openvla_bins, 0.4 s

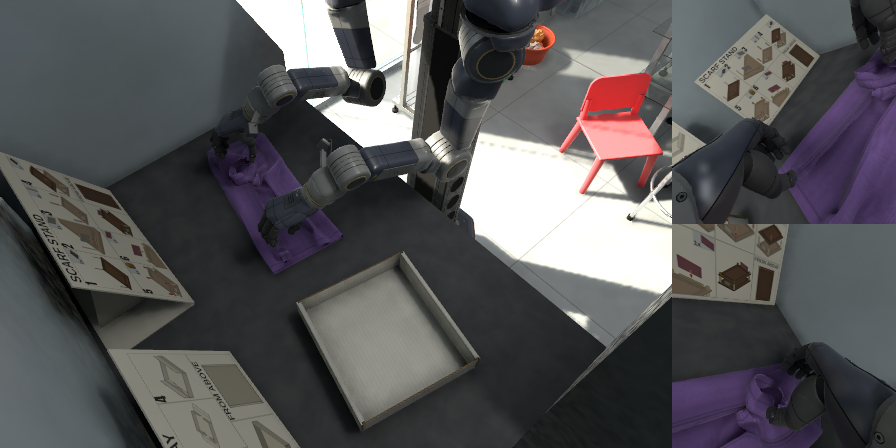R -240 -166 1223, -1 62 78, -98 -17 12, 58, tips 15 11 124, 21 83 126, 4 83 125, -13 84 122, -28 86 109. L -117 14 1101, -13 60 79, 98 -6 20, 24, tips 15 -27 124, 21 -67 125, 4 -67 126, -12 -67 122, -27 -69 110. Base. Camera 1738, -4 -58 -82

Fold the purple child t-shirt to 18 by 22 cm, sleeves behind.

123 141 133 138 136 122 153 128 128 128 128 128 128 128 128 128 128 128 128 128 128 128 128 128 128 128 128 128 65 128 128 128 128 128 128 128 128 128 128 128 128 128 128 128 128 128 128
